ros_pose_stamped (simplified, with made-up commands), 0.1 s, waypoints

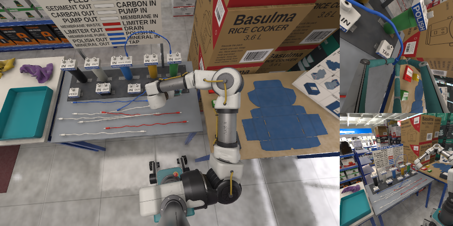R 661 -150 903, 60 -54 -59, -16 -81 57, 5, tips 0 -12 197, 3 7 196, -4 7 196. Base. Camera 160 -13 1736, 35 -6 -93, -16 -99 0
pose: {position: {x: 0.6614, y: -0.1498, z: 0.9030}, orientation: {x: 0.892, y: 0.027, z: 0.328, w: 0.311}}
gripper: {position: 0.0052}
thumb: {thumb_x: 0.0000, thumb_y: -0.0119, thumb_z: 0.1971}
index: {index_x: 0.0025, index_y: 0.0069, index_z: 0.1964}
middle: {middle_x: -0.0042, middle_y: 0.0066, middle_z: 0.1964}
base: {forward: 0.0000, left: 0.0000, turn_left: 0.000}

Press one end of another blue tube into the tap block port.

pose: {position: {x: 0.6903, y: -0.1510, z: 0.9093}, orientation: {x: 0.867, y: -0.070, z: 0.420, w: 0.259}}
gripper: {position: 0.0541}
thumb: {thumb_x: 0.0000, thumb_y: 0.0229, thumb_z: 0.1806}
index: {index_x: -0.0344, index_y: -0.0193, index_z: 0.1714}
middle: {middle_x: 0.0317, middle_y: -0.0185, middle_z: 0.1721}
base: {forward: 0.0000, left: -0.0003, turn_left: 0.000}
